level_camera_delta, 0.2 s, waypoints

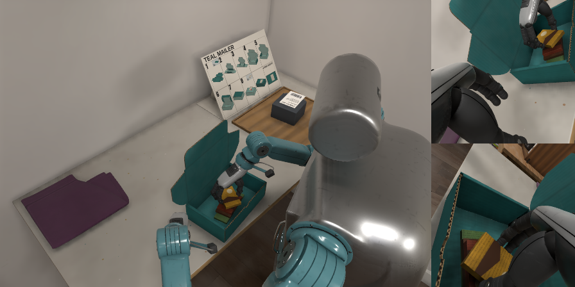R 43 936 755, -2 100 -1, -92 -2 -38, 50, tips 14 9 124, 21 73 126, 4 73 125. L -92 844 529, -1 100 8, 14 8 -99, 60, tips 15 -9 124, 21 -84 125, 4 -84 125. Base. Camera 1818, 0 67 74, 100 0 0

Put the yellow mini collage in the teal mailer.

R500512501500500501485t503539492i498477494m500488497 L500500500500500500499t500500500i500500500m500500500 B500500500
